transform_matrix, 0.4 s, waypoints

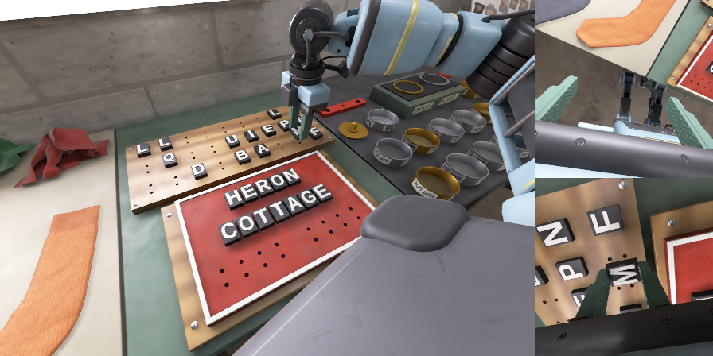R 515 -378 861, 1 0 -100, -98 19 -1, 37. L 378 210 1134, 0 0 -100, 0 -100 0, 110. Base. Head -38 48. Camera 216 -49 1171, 53 -41 -74, -61 -79 0
right matrix: -0.194 -0.981 0.006 0.515 -0.981 0.194 -0.004 -0.378 0.002 -0.006 -1.000 0.861; gripper: 0.037
left matrix: 1.000 0.000 0.000 0.378 0.000 -1.000 -0.002 0.210 0.000 0.002 -1.000 1.134; gripper: 0.110
base: 0.000 0.000 0.000
head: -0.662 0.838

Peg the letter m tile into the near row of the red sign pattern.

right matrix: -0.195 -0.981 -0.001 0.443 -0.981 0.195 -0.001 -0.247 0.001 0.001 -1.000 0.877; gripper: 0.027
